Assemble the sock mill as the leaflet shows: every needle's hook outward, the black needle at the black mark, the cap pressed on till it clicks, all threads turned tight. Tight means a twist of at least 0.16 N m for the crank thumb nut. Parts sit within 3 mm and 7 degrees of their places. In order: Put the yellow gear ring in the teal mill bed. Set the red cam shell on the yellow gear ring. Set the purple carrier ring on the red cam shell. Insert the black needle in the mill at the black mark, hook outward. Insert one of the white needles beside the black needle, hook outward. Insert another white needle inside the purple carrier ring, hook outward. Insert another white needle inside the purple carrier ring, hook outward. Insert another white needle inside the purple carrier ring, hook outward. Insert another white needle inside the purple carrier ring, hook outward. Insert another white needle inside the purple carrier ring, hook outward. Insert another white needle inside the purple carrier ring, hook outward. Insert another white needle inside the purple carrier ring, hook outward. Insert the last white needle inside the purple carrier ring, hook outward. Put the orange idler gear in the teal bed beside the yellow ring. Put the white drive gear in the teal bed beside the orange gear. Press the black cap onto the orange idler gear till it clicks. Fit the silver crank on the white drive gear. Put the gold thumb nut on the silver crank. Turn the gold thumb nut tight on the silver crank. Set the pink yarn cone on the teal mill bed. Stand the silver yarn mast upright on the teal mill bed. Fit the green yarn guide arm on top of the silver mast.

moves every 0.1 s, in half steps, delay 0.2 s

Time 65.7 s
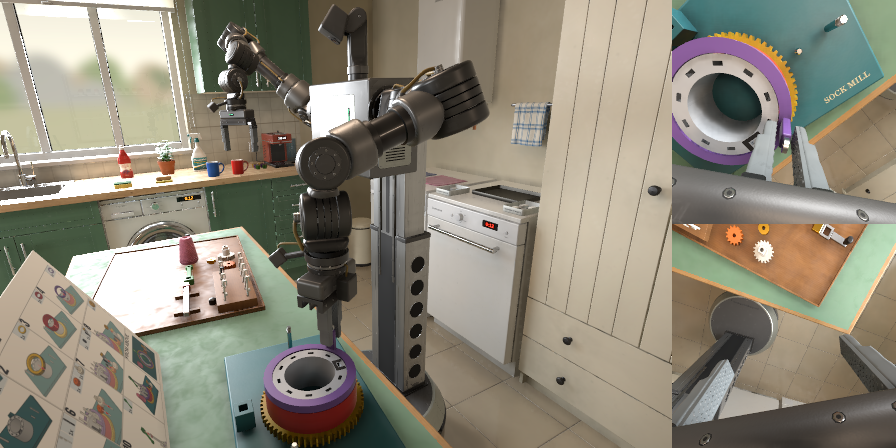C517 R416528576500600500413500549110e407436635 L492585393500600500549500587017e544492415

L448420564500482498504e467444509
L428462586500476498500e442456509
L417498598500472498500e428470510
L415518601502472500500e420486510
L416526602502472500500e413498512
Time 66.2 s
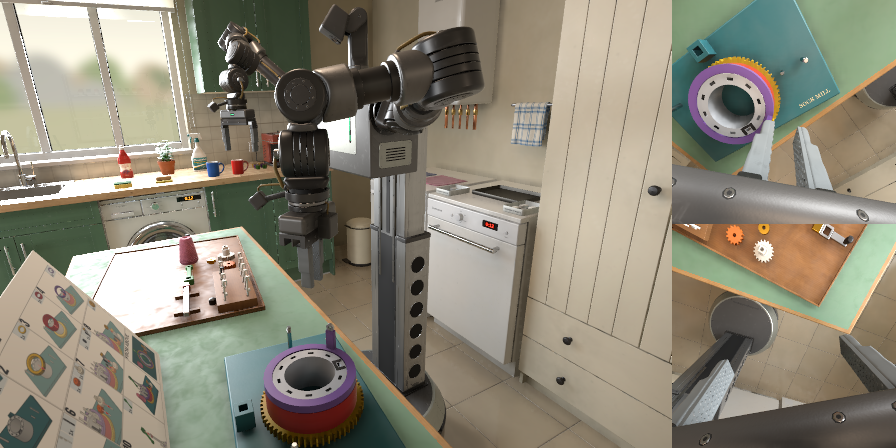C517 R416528576500600500413500549110e407436635 L483564404500600500539501592021e540480416

L417528600502472500500
L415528601500472500500
L416528602500472500500
L415528601500472500500
L415526599501472502500
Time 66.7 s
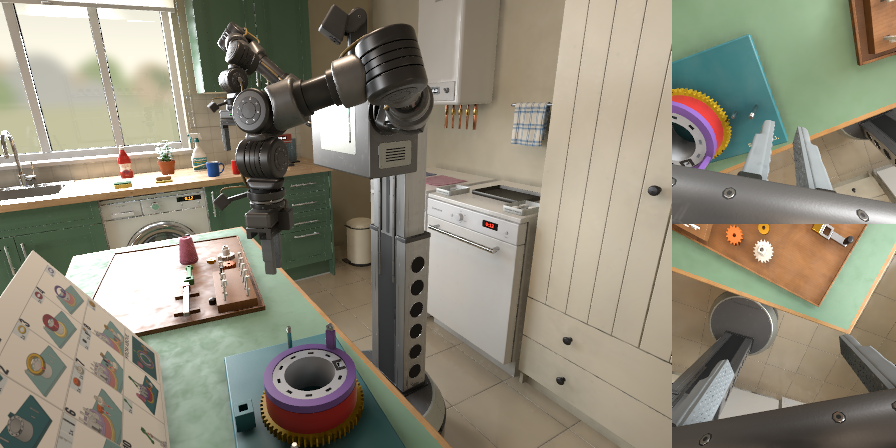C517 R416528576500600500413500549110e407436635 L462570429500600500516500599021e517479420

L415526599501472502500
L419526598500472500500e398516556
L419528600500472500500
L416526602500472502500
L417526600500472502500
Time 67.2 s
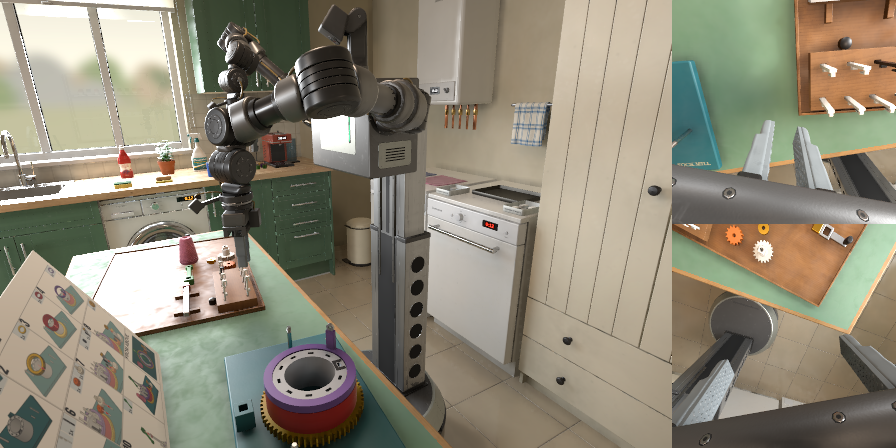C517 R416528576500600500413500549110e407436635 L441577454500600500491500600021e492484431

L426524587500476500500
L437520576502480500500
L454514555500484502500
L468510538500490502500
L483506521
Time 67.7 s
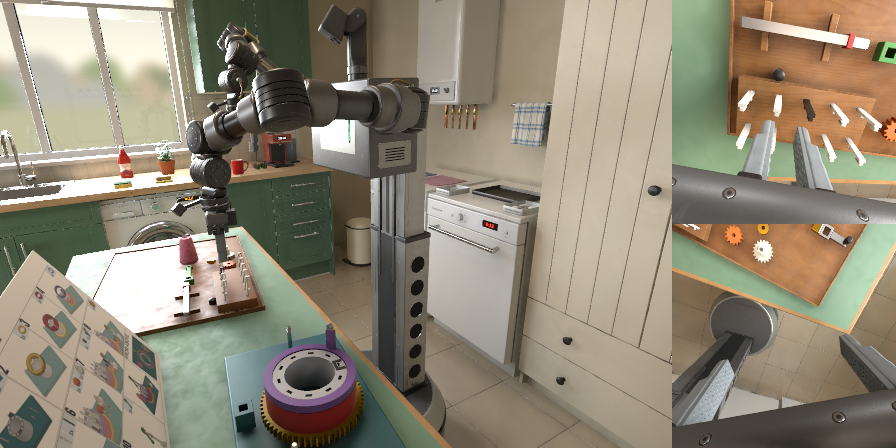C517 R416528576500600500413500549110e407436635 L422583477501600500470500595021e470491449

L494502507500498500500
hold
hold
hold
hold
